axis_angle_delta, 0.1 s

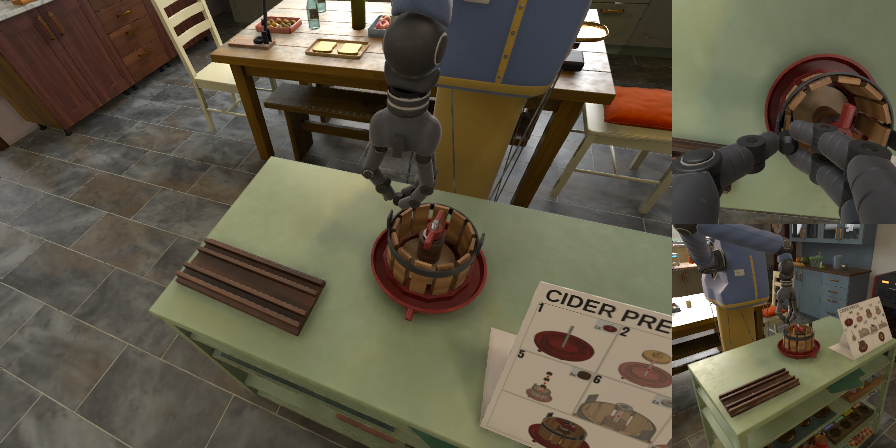R 720 -55 211, 1 -2 -100, -10 99 -2, 9, tips 0 -16 176, 15 14 178, -15 16 178. Camera 1145 64 652, -55 -34 -77, -43 90 -9

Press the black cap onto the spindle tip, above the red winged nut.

position: 0.1 4.8 0.6; rotation: 0.01 0.01 -1.00 4.5; gripper: 0.0; thumb: 0.0 0.8 -0.3; index: 0.0 -0.7 -0.3; middle: 0.0 -0.9 -0.3
